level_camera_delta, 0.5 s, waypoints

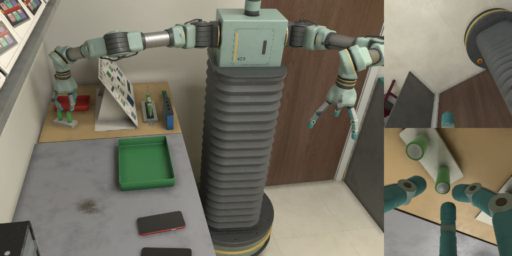R -514 838 1426, 0 100 0, 99 0 14, 25, tips 0 -34 146, 12 7 147, -12 7 146. L 512 671 1081, 0 100 0, -100 0 -9, 142, tips 0 82 147, 71 -41 147, -71 -41 147. Base. Camera 929, 2 54 84, 100 -3 0

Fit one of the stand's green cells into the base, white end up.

R502527501499499500499t500500500i499500500m500500500 L500500500 B500500500
